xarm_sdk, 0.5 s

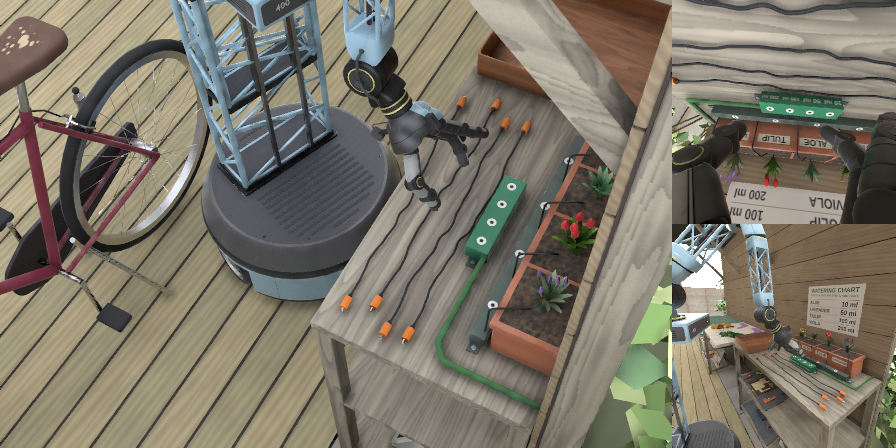R 647 -24 135, 60 17 -79, -35 94 -6, 100, tips 0 -63 176, 30 121 160, 0 60 178, -30 121 160. Camera 1364 -740 1506, -47 29 -83, 62 78 -8
arm.set_servo_cartesian([646.5, -24.1, 135.4, -175.3, 38.0, -156.7])
arm.set_gripper_position(557)
arm.move_thumb(0.0, -62.8, 175.7)
arm.move_index(30.3, 121.4, 159.9)
arm.move_middle(0.0, 60.2, 178.0)
arm.move_ring(-30.3, 121.4, 159.9)

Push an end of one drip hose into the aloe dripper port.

arm.set_servo_cartesian([682.1, 10.2, 92.6, -179.3, 46.0, -158.1])
arm.set_gripper_position(560)
arm.move_thumb(0.0, -63.2, 175.7)
arm.move_index(30.3, 125.2, 156.3)
arm.move_middle(0.0, 60.4, 178.0)
arm.move_ring(-30.3, 125.2, 156.3)
